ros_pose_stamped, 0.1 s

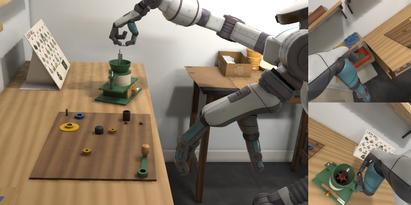R 772 -544 231, 0 0 -100, 99 -14 0, 5, tips 24 39 134, 27 74 136, 9 54 89. L 546 602 289, 0 0 -100, -100 0 0, 119, tips 21 13 152, 30 -130 154, 6 -130 154. Base. Camera 714 1248 665, -5 -93 -37, -100 4 5
right_pose: {position: {x: 0.7718, y: -0.5442, z: 0.2310}, orientation: {x: 0.755, y: 0.656, z: -0.003, w: 0.000}}
right_gripper: {position: 0.0051}
right_thumb: {thumb_x: 0.0243, thumb_y: 0.0387, thumb_z: 0.1339}
right_index: {index_x: 0.0266, index_y: 0.0740, index_z: 0.1356}
right_middle: {middle_x: 0.0086, middle_y: 0.0544, middle_z: 0.0885}
left_pose: {position: {x: 0.5461, y: 0.6019, z: 0.2892}, orientation: {x: 0.707, y: -0.707, z: 0.001, w: 0.000}}
left_gripper: {position: 0.1190}
left_thumb: {thumb_x: 0.0214, thumb_y: 0.0135, thumb_z: 0.1519}
left_index: {index_x: 0.0299, index_y: -0.1296, index_z: 0.1536}
left_middle: {middle_x: 0.0058, middle_y: -0.1301, middle_z: 0.1545}
base: {forward: 0.0000, left: 0.0000, turn_left: 0.000}

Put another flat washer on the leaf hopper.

right_pose: {position: {x: 0.7601, y: -0.5762, z: 0.1910}, orientation: {x: 0.758, y: 0.653, z: -0.003, w: 0.000}}
right_gripper: {position: 0.0028}
right_thumb: {thumb_x: 0.0248, thumb_y: 0.0402, thumb_z: 0.1326}
right_index: {index_x: 0.0270, index_y: 0.0723, index_z: 0.1345}
right_middle: {middle_x: 0.0086, middle_y: 0.0545, middle_z: 0.0881}
left_pose: {position: {x: 0.5462, y: 0.6021, z: 0.2895}, orientation: {x: 0.707, y: -0.707, z: 0.000, w: 0.000}}
